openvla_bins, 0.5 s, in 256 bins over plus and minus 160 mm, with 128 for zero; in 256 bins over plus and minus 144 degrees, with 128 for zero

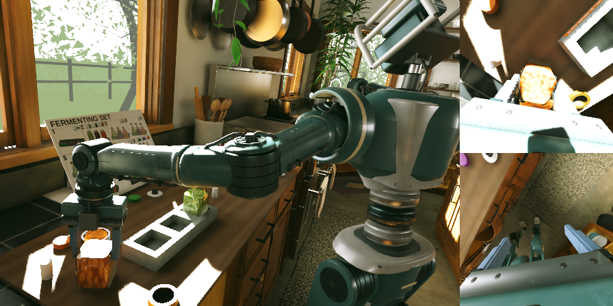R 467 -58 1166, -11 95 28, 90 -3 44, 110. L -277 206 599, -11 96 27, 99 8 12, 66. Base. Camera 476, 11 -95 -28

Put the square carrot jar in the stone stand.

128 128 128 128 128 128 255 147 85 135 128 133 129 128 128 128 128
